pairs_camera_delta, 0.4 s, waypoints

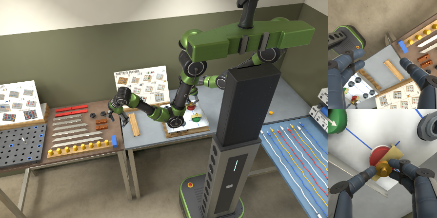R 220 -52 1975, 2 73 68, -86 -34 38, 20, tips 0 -19 144, 12 19 146, -12 18 146. L -267 75 1462, 2 74 68, -88 -30 35, 64, tips 0 41 145, 12 -40 146, -12 -40 146. Base. Camera 1423, -2 -73 -68

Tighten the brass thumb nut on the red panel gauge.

R: position x=+0 y=+0 z=+0 rotation rx=-0.1 ry=-0.8 rz=-0.6 grip=+3 thumb thumb_x=+0 thumb_y=-2 thumb_z=+0 index index_x=+0 index_y=+2 index_z=+0 middle middle_x=+0 middle_y=+2 middle_z=+0 | L: position x=+0 y=+0 z=+0 grip=+1 thumb thumb_x=+0 thumb_y=+0 thumb_z=+0 index index_x=+0 index_y=+0 index_z=+0 middle middle_x=+0 middle_y=+0 middle_z=+0 | base forward=+0 left=+0 turn_left=+0.0
